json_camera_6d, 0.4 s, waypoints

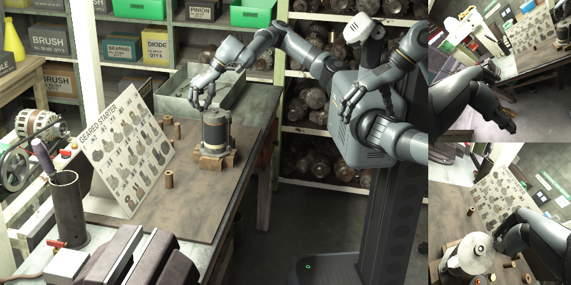R -40 -125 1882, -3 87 49, -93 16 -33, 6, tips 17 36 123, 24 58 124, 6 59 124, -13 40 59. L 373 -74 1335, 1 87 49, 100 -5 7, 96, tips 17 13 122, 29 -106 123, 6 -107 125, -18 -107 121. Base. Camera 1848, -1 -87 -49
{"right": {"position": [-0.040, -0.125, 1.882], "rotation": [0.365, 0.465, -0.807, -0.930, 0.155, -0.332], "gripper": 0.006, "thumb": [0.017, 0.036, 0.123], "index": [0.024, 0.058, 0.124], "middle": [0.006, 0.059, 0.124], "ring": [-0.013, 0.040, 0.059]}, "left": {"position": [0.373, -0.074, 1.335], "rotation": [-0.084, -0.486, 0.870, 0.996, -0.050, 0.068], "gripper": 0.096, "thumb": [0.017, 0.013, 0.122], "index": [0.029, -0.106, 0.123], "middle": [0.006, -0.107, 0.125], "ring": [-0.018, -0.107, 0.121]}, "base": [0.000, 0.000, 0.000]}

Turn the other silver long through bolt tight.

{"right": {"position": [-0.043, -0.125, 1.879], "rotation": [-0.441, 0.446, -0.779, -0.897, -0.252, 0.363], "gripper": 0.000, "thumb": [0.019, 0.046, 0.119], "index": [0.024, 0.053, 0.122], "middle": [0.006, 0.053, 0.122], "ring": [-0.013, 0.041, 0.058]}, "left": {"position": [0.373, -0.074, 1.335], "rotation": [-0.083, -0.486, 0.870, 0.996, -0.050, 0.068], "gripper": 0.096, "thumb": [0.017, 0.013, 0.122], "index": [0.029, -0.106, 0.123], "middle": [0.006, -0.107, 0.125], "ring": [-0.018, -0.107, 0.121]}, "base": [0.000, 0.000, 0.000]}
